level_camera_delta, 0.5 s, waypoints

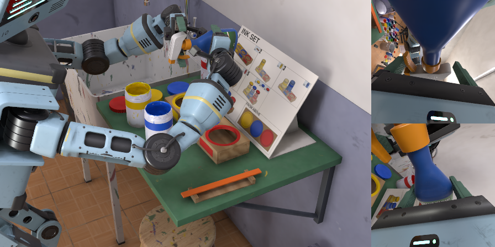R 80 682 1403, -15 4 99, 16 -98 7, 79. L -12 660 1322, 13 0 -99, 1 -100 0, 107. Base. Camera 1854, 0 58 81, 100 0 0

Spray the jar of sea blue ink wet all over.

R495498507500500500490 L496500507501500500500
